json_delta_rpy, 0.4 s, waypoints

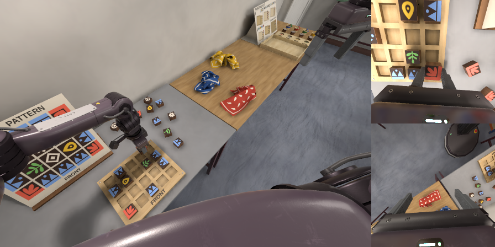R 396 -502 1282, 0 0 -100, 0 100 0, 110. L 493 84 872, 0 1 -100, 90 44 0, 39. Base. Camera 126 -24 1514, 56 -16 -81, -28 -96 0

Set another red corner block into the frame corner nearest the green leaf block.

{"right": {"position": {"x": -0.3, "y": 0.8, "z": 0.3}, "rotation": {"roll": -0.1, "pitch": -0.1, "yaw": 0.0}}, "left": {"position": {"x": 9.8, "y": -26.9, "z": -8.4}, "rotation": {"roll": -0.4, "pitch": 0.1, "yaw": 3.7}, "grip": 0.26}, "base": {"forward": -0.1, "left": 0.0, "turn_left": 0.0}}
